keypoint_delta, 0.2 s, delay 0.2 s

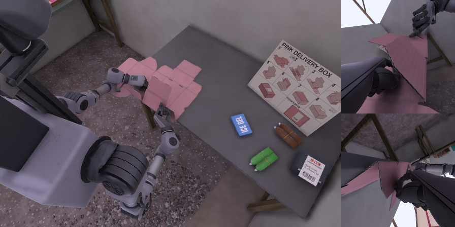R -70 918 537, 36 -27 89, -81 38 44, 0, tips 33 78 95, 26 107 122, 5 40 64, -11 37 59, -27 36 54. L -213 1026 714, 46 89 -1, -88 45 12, 0, tips 32 -80 92, 26 -109 122, 5 -40 64, -11 -37 59, -27 -36 54. Base. Camera 1810, -6 88 47, 100 6 0

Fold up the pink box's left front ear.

R495490481515509496514506497t500499500i500500500m500501500r500500500l500500500 L498510494497500502497501501t501514513i499505502m500500500r500500500l500500500 B500500500
